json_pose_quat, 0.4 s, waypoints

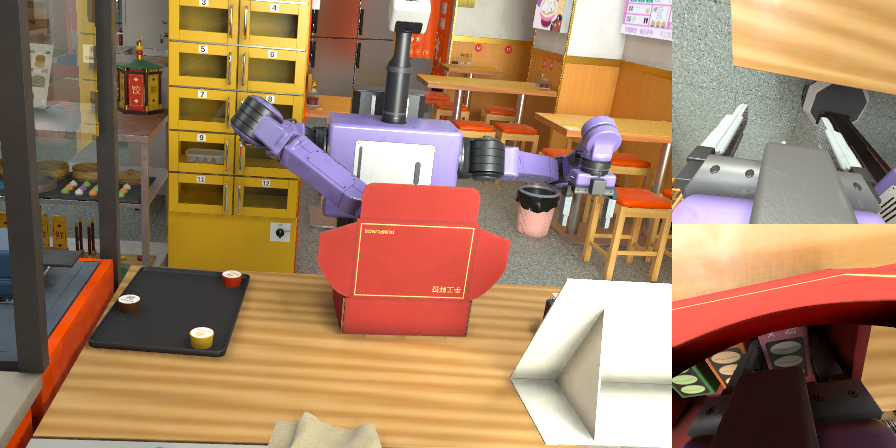R 499 -81 21, 0 -1 -100, 5 -100 1, 60. L 247 460 164, 0 1 -100, 0 -100 -1, 94. Base. Camera 1809 -247 650, -94 7 -32, 4 100 8
{"right": {"position": [0.499, -0.081, 0.021], "rotation": [0.003, 1.000, 0.027, -0.001], "gripper": 0.060}, "left": {"position": [0.247, 0.460, 0.164], "rotation": [0.003, -1.000, 0.000, 0.000], "gripper": 0.094}, "base": [0.000, 0.000, 0.000]}

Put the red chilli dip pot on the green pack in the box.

{"right": {"position": [0.497, -0.079, 0.098]}}
